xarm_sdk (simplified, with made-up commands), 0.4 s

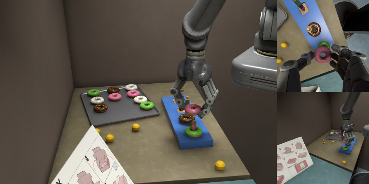R 238 264 139, 1 -1 -100, -98 -21 0, 54, tips 0 -39 176, 30 35 178, 0 38 178, -30 36 178. Camera -207 1144 629, 56 -72 -40, -80 -60 -3
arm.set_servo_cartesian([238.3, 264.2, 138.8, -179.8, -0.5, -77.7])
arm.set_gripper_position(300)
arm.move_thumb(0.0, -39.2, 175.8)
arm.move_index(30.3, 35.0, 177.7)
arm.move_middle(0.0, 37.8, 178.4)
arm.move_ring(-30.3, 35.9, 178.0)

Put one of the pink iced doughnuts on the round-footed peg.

arm.set_servo_cartesian([234.8, 264.9, 124.6, -180.2, -0.2, -78.2])
arm.set_gripper_position(217)
arm.move_thumb(0.0, -37.0, 175.5)
arm.move_index(30.3, 34.8, 177.7)
arm.move_middle(0.0, 34.2, 177.9)
arm.move_ring(-30.3, 36.4, 177.9)
